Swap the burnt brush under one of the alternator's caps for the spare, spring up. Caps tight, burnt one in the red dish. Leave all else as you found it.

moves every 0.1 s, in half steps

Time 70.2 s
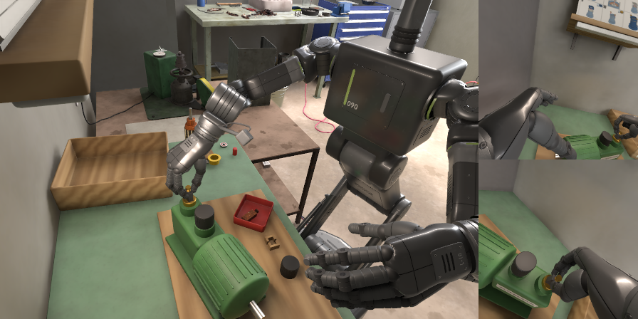C537 R476621377498600498418497443009t515535624i523558625m506558625r490543556l478542551e500602466 L537581311436558551571520567096t515512623i521394624m504394625r487393622l472396602e620619337

R502508504
R502508504
R502510504
R502510504
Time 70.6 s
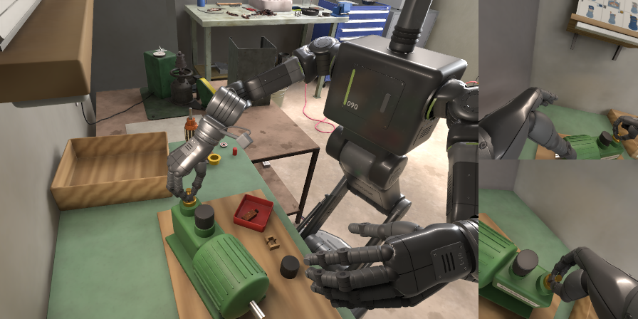C537 R476623377498600497418497443009t515535624i523558625m506558625r490543556l478542551e501603467 L537581311436558551571520567096t515512623i521394624m504394625r487393622l472396602e620619337

hold
hold
hold
Rt501506499i500497499m500497499
Rt500499500i500499500m500499500
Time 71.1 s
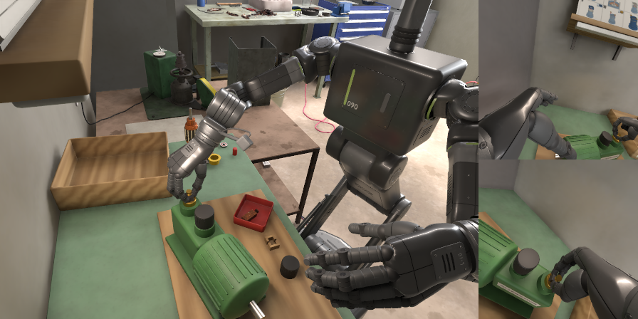C537 R476624377498600497418497443009t515534624i523558625m506559625r490543556l478542551e501604467 L537581311436558551571520567096t515512623i521394624m504394625r487393622l472396602e620619337

Ri500501500m500501500
Rt500499500i500502500m500502500
Rt500499500i500502500m500503500
Rt500498500i500503500m500503500
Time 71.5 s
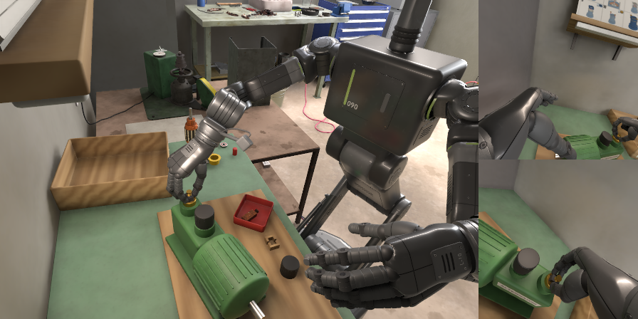C537 R476624377498600498418497443013t515532624i523560625m506560625r490543556l478542551e501604467 L537581311436558551571520567096t515512623i521394624m504394625r487393622l472396602e620619337

R499498503t500496500i500504500m500506500r500500503l500500502
Ri500504500m500504500r500499504l500499503
Rr500498507l501497504
Rl501498505
